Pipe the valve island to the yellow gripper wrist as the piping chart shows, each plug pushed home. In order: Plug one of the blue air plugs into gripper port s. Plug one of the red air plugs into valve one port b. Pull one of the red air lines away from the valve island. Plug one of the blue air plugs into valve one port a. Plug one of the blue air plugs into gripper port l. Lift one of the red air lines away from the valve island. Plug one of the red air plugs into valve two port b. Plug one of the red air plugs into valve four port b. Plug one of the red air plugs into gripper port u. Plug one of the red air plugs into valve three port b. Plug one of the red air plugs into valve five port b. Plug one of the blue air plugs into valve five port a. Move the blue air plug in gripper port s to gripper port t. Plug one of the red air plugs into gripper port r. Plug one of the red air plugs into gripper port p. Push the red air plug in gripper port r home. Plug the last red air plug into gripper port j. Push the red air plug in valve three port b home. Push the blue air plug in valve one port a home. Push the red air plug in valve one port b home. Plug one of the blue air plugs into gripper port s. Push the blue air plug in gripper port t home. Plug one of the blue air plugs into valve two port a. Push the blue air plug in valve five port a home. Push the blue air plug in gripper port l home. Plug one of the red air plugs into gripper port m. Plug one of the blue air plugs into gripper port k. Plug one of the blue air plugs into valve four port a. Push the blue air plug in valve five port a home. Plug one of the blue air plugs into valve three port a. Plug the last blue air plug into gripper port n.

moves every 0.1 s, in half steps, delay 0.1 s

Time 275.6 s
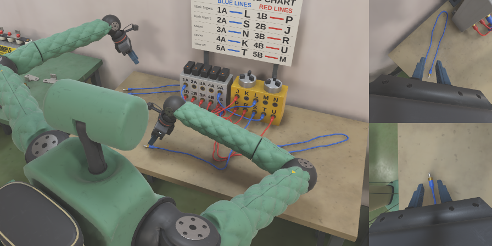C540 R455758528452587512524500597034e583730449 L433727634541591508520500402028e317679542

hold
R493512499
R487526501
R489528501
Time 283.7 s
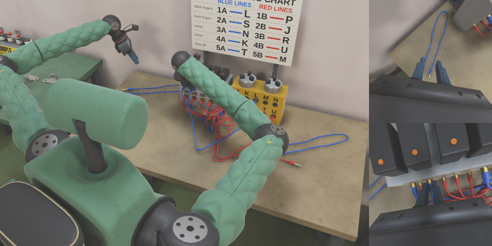C540 R499741595519589541591500459012e563711471 L433727634541591508520500402028e317679542

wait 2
R499496494
hold
R499494494
hold
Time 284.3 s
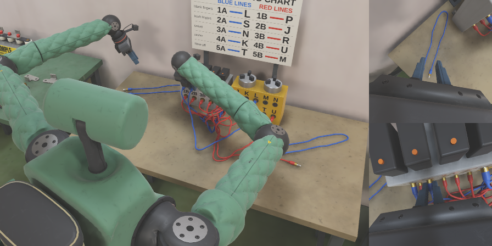C540 R499741595519589542591500459012e563712471 L433727634541591508520500402028e317679542

hold
R500496496500500500515
R500492496500500500512
R497476488e491486509
R496458478
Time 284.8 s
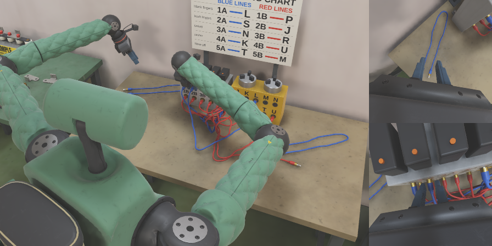C540 R499740594519589542591500459024e563710471 L433727634541591508520500402028e317679542

R511454466
R533462458502500499500
R568476452504500498500
R594490447504500498500e567508449
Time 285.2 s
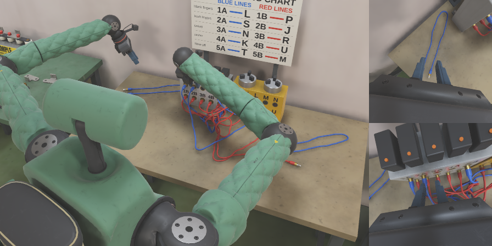C540 R508732586520588543591500459024e572708465 L433727634542591508520500402028e317679542

R603500447504500498500e571510440
R590502456504500498500e557512447
R565512474504500498500e534516464
R540522492
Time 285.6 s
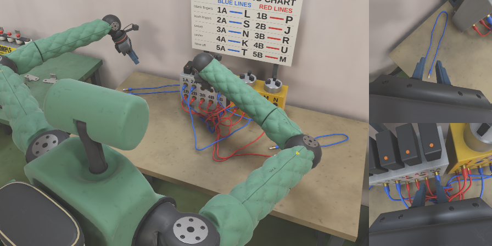C540 R524734579520587546591500459024e586710453 L433726634541591508520500402028e317679542

R520528504
R511526510
R507522510
R506520508
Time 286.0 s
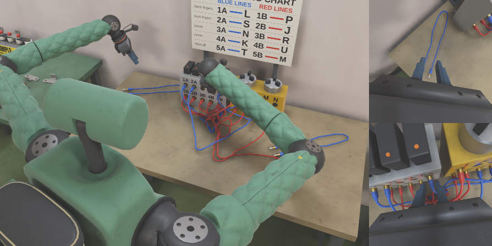C540 R527740581521587545591500459024e586713452 L433727634542591508520500402028e317679542

R504512505
R503504501500498500476
hold
hold
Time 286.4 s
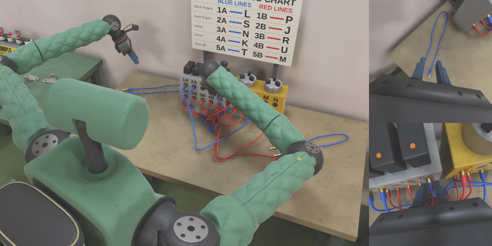C540 R528742582520587546592500460013e586714452 L433727634541591508520500402028e317679542

hold
hold
R502498499
R504498503
R504498505
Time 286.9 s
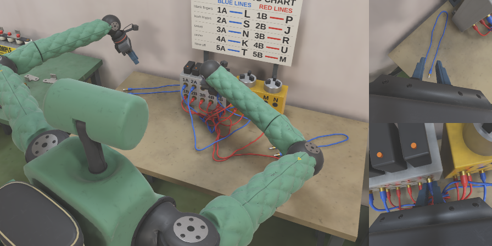C540 R528742582520587545592500460012e586714452 L433727634541591508520500402028e317679542

R506498508
hold
hold
R504498505
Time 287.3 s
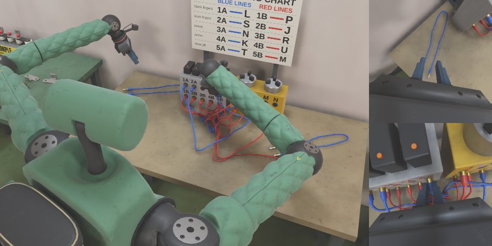C540 R528742582520587544592499460012e585714453 L433727634542591508520500402028e318679542

R504498503
R503498501
hold
hold
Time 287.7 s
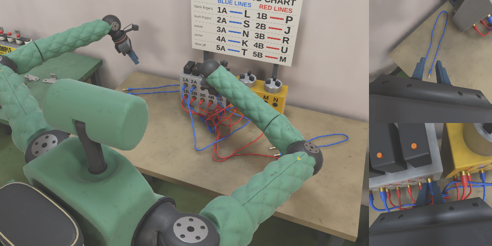C540 R528742582520587545592499460012e586714453 L433727634541591508520500402028e318679542

R502496499502502499514
R500492496502502499512
R497472484
R495452471503502501500
R514448460e518480487
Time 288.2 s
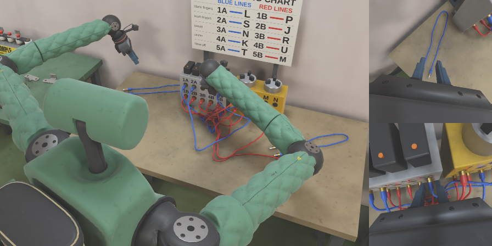C540 R527739580520587545592500460024e587712451 L433727634541591508520500402028e317679542

R542458454e531484472
R583474446e547496449
R612490443e556504432
R626498443e558506422
